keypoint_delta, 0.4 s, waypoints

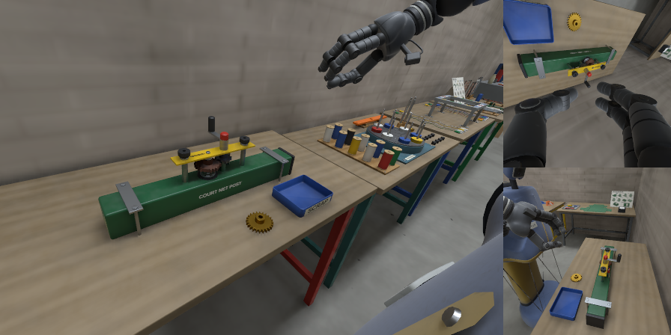R 204 82 600, -73 68 4, -55 -55 -62, 32, tips 0 -28 177, 15 26 178, -15 26 178. Camera 472, 6 51 86, 99 -11 0

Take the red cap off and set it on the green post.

R483497486491494495493487486t500500500i500500500m500500500
